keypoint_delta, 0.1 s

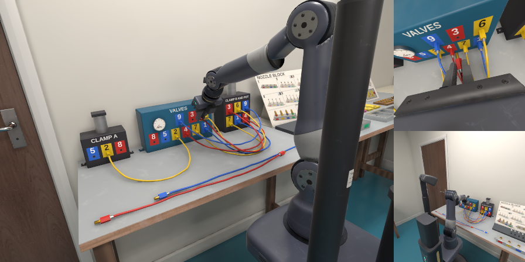R -4 256 917, -33 77 55, 86 0 50, 14. Base. Camera 398, -2 33 94, 100 7 0

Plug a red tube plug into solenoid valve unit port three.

R485519524516499511492499495 B500500500
